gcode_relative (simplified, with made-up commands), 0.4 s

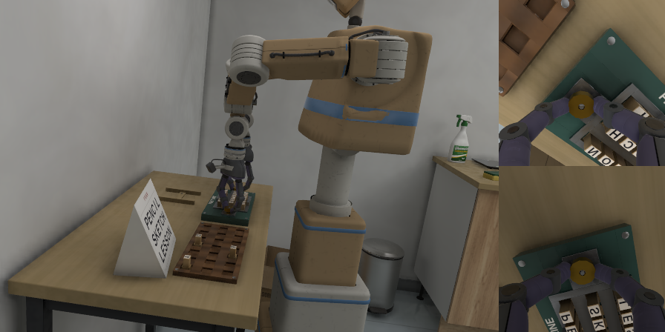R 282 -163 41, -2 -2 -100, -89 46 1, 19, tips 0 -17 145, 0 18 146. L 314 45 40, 0 0 -100, 59 -81 0, 19, tips 0 18 144, 0 -18 145. Base. Camera 377 1202 443, -9 -97 -23, -99 7 11

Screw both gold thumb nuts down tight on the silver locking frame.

T1 G91 G1 X0.0 Y0.6 Z-0.2 A0.0 B0.0 C-45.5 S4.1
T2 G91 G1 X-0.1 Y1.0 Z-0.2 A-0.5 B0.1 C-47.2 S4.0
